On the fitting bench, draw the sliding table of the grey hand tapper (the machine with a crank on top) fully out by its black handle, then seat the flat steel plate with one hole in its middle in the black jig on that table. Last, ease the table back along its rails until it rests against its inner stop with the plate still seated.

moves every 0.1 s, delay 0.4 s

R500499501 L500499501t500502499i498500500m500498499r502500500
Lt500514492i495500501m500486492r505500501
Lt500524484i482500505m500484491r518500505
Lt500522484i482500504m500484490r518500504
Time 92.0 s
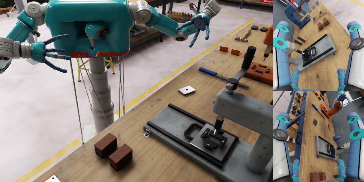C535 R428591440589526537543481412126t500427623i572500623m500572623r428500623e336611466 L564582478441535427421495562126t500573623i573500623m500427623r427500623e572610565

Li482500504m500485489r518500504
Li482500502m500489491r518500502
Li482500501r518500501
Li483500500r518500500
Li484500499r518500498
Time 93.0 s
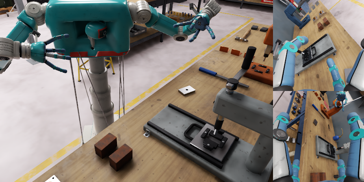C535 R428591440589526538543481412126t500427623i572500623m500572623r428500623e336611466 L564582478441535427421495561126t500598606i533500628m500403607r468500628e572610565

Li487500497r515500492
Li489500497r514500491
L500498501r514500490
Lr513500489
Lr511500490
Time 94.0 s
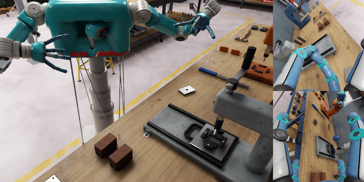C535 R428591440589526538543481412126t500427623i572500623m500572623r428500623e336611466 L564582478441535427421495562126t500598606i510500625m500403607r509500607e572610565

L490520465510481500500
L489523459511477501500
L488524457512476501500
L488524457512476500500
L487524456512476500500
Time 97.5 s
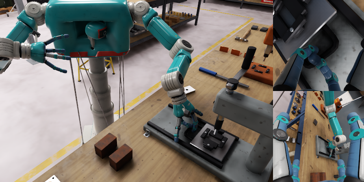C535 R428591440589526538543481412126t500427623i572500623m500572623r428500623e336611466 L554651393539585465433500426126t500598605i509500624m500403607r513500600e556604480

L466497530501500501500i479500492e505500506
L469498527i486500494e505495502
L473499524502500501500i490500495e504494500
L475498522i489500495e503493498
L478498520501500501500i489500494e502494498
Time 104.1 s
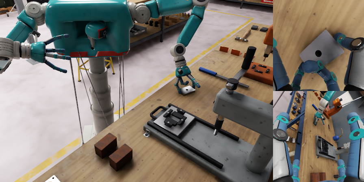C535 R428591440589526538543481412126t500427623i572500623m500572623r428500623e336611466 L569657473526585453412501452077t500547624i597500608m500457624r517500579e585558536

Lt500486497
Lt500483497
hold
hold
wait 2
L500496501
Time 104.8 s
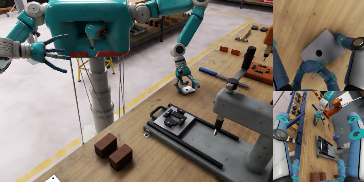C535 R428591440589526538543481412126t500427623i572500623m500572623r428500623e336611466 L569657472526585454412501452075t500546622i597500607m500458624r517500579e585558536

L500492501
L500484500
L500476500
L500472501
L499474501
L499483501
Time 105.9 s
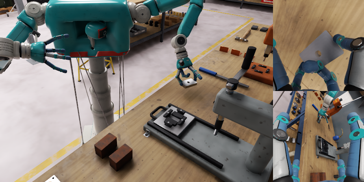C535 R428591440589526538543481412126t500427623i572500623m500572623r428500623e336611466 L569645473526585454412500452075t500544622i597500607m500456625r517500579e581544537

L487477468499496500500
L485475463500494500500
L483477460500493500500
L482481458500493499500e509549469
L481487455500493499500e502552456
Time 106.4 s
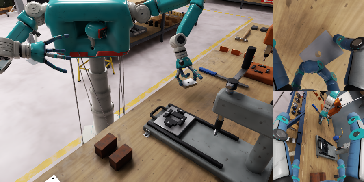C535 R428591440589526538543481412126t500427623i572500623m500572623r428500623e336611466 L566641466527585454414500450075t500544622i597500607m500456625r517500579e582546536

L481492455500493500500
L480495455500493500500
L480496456499493499500
L480497455499493499500
L481497455500493499500
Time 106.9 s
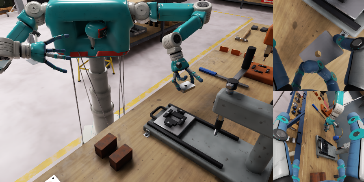C535 R428591440589526537543481412126t500427623i572500623m500572623r428500623e336611466 L555632440533585459422501438075t500544622i597500607m500456625r517500579e584574516

L482498457500494500500
L483501461499495500500
L486503468499496499500
L489504478499497499500
L495502489499498500500
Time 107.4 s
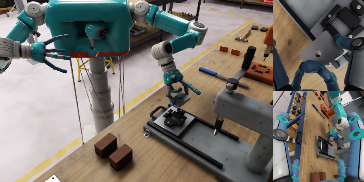C535 R428591440589526537543481412126t500427623i572500623m500572623r428500623e336611466 L546632418539585464430502429075t500544622i597500607m500456625r517500579e574587494

hold
L500497501
hold
L499498501
L499505501501500500500
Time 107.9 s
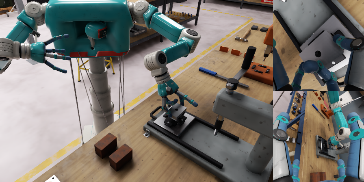C535 R428591440589526538543481412126t500427623i572500623m500572623r428500623e336611466 L540635405541585466434502425075t500544622i597500607m500456625r517500579e563591480

L498512502503500500500
L498513502
L499509501
hold
hold
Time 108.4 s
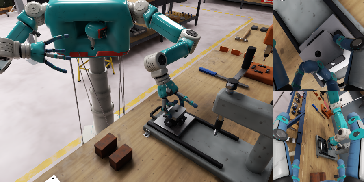C535 R428591440589526538543481412126t500427623i572500623m500572623r428500623e336611466 L540637405541585467434503425075t500544622i597500607m500456625r517500579e562592480

hold
Lt500510500i496500504m500491500r499500508
Lt500508502i486500511m500491501r497500510
Lt500518499i485500511m500482498
L500500502t500525495i484500510m500482497r498500508
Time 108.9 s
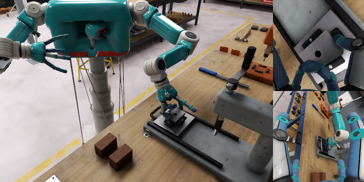C535 R428591440589526538543481412126t500427623i572500623m500572623r428500623e336611466 L540641405541585468434504425075t500544622i597500607m500456625r517500579e561594480

L500501501t500524493i483500509m500482496r499500506
Lt500518495i483500508m500483495r499500506
Lt500512496i482500506m500483493r499500505
Lt500509497i482500505m500483492r499500505
Lt500508497i482500504m500486493r499500504
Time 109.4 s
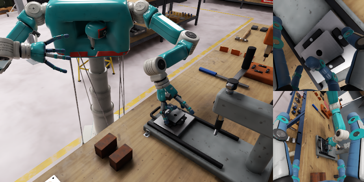C535 R428591440589526538543481412126t500427623i572500623m500572623r428500623e336611466 L540641405541585468434504425121t500570619i579500620m500436623r515500591e561594480

Lt500508497i482500503m500490495
Lt500507497i482500502m500492496
Lt500507496i482500500m500494496
L500496501t500508495i482500499m500494496
L499484502t500507494i483500498m500494496
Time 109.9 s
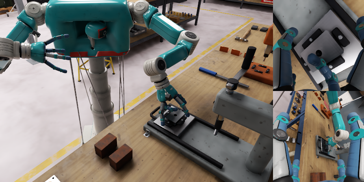C535 R428591440589526538543481412126t500427623i572500623m500572623r428500623e336611466 L540641405541585468434504425126t500587614i553500628m500414614r514500598e561594480

L496473504500500501500t500507494i486500499
L484475514t500506495i487500499m500495497
L471484526500501502500i488500498
L464494532500501502500i487500497m500499499e502494500
L463502534501500503500i487500497e500488496
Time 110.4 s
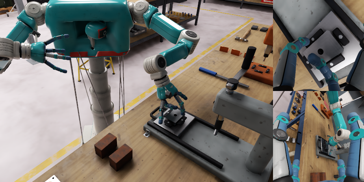C535 R428591440589526538543481412126t500427623i572500623m500572623r428500623e336611466 L540637406541585468434503425126t500597607i530500628m500405609r514500598e562593480

L463508533i489500497e497490493
L467514530501500502500e494498493
L478524520e495509497
L490532510500500502500
L497532503
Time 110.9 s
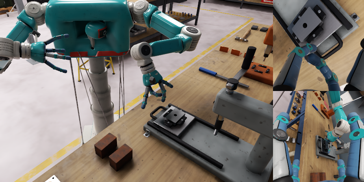C535 R428591440589526538543481412126t500427623i572500623m500572623r428500623e336611466 L523633421537587468433501425126t500602603i512500625m500402607r514500598e562588479

L500526500
L501515500
hold
hold
hold
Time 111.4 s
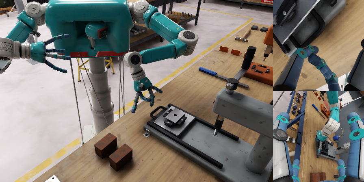C535 R428591440589526538543481412126t500427623i572500623m500572623r428500623e336611465 L515648428535588468433500425126t500602603i509500624m500402606r513500598e560593478

L505498497
L510498492
L513498489
L515499488500501499500
L520499483
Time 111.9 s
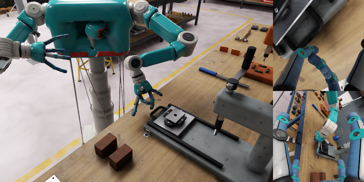C535 R428591440589526538543481412126t500427623i572500623m500572623r428500623e336611465 L516650427535588468433500425126t500602603i509500624m500402606r513500598e560595479

L525500480499500499500
L527500478i501500501
L526500478499500499500i502500502
L525500479
L525500479499500499500i502500502
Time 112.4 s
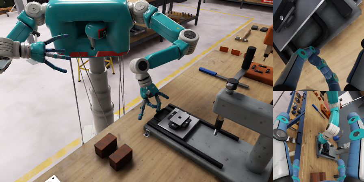C535 R428591440589526538543481412126t500427623i572500623m500572623r428500623e336611465 L525650419536588468433500426126t500602603i506500623m500402606r512500598e562592480

L523500481
L521500483499500499500
L518500485i501500500
L516499488i500500499
L513499490i499500498
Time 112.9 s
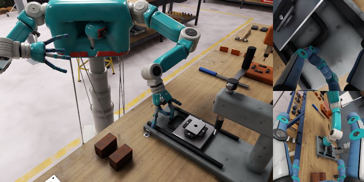C535 R428591440589526538543481412126t500427623i572500623m500572623r428500623e336611465 L537651408537587467433500426126t500602603i508500624m500402606r512500599e563590480

L511499491499500499500
L509499493
L508499494i501500501
L507499495i502500503
L506499496i500500502
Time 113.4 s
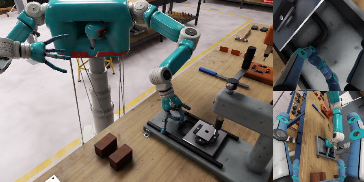C535 R428591440589526538543481412126t500427623i572500623m500572623r428500623e336611465 L544651401538586466433500426126t500602603i506500622m500402606r512500598e562590479

L505499496i499500502
L505499496i499500501
L505499496
L504499497i497500499
L503498498i497500497
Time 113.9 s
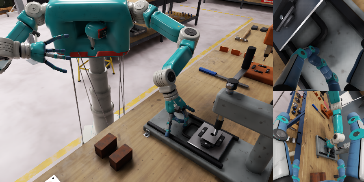C535 R428591440589526538543481412126t500427623i572500623m500572623r428500623e336611465 L548651398538586466433500426126t500602603i507500623m500402606r512500598e562590479

Li499500498
Li501500499
Li502500499r502500500
L499498501i503500501
L493497508i503500502
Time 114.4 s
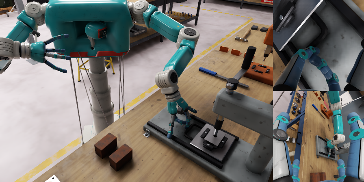C535 R428591440589526538543481412126t500427623i572500623m500572623r428500623e336611465 L550651397538586466433500426126t500602603i506500622m500402606r512500598e561590478

L484494515
L478485519i499500501
L477475521501500501500i497500500
L477467521
L477464520501500501500i497500499
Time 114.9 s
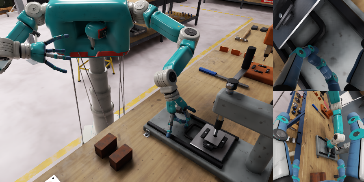C535 R428591440589526538543481412126t500427623i572500623m500572623r428500623e336611465 L548651399538586466433500426126t500602603i509500623m500402606r514500598e561589478

L477463520501499501500
L478464519501499501500
L483471516501500501500
L488479512
L494488506
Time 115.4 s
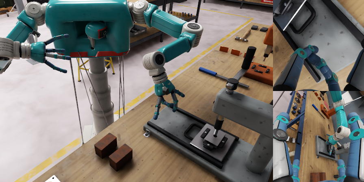C535 R428591440589526538543481412126t500427623i572500623m500572623r428500623e336611465 L535636410537587466433500426126t500602603i509500625m500402606r513500599e565584480

L498495502
hold
hold
hold
hold
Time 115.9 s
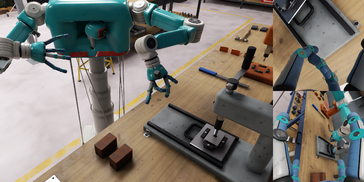C535 R428591440589526538543481412126t500427623i572500623m500572623r428500623e336611466 L529624416536587467433500426126t500602603i509500624m500402606r513500599e565579479

hold
hold
hold
hold
hold
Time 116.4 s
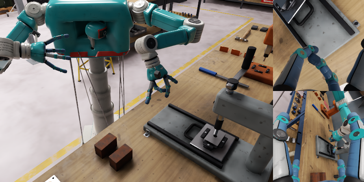C535 R428591440589526538543481412126t500427623i572500623m500572623r428500623e336611465 L529624416536587467433500426126t500602603i509500624m500402606r513500599e565579479

hold
hold
hold
hold
hold
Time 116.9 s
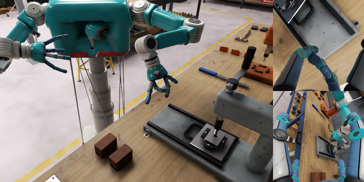C535 R428591440589526538543481412126t500427623i572500623m500572623r428500623e336611465 L529624416536587467433500426126t500602603i509500624m500402606r513500599e565579479

done
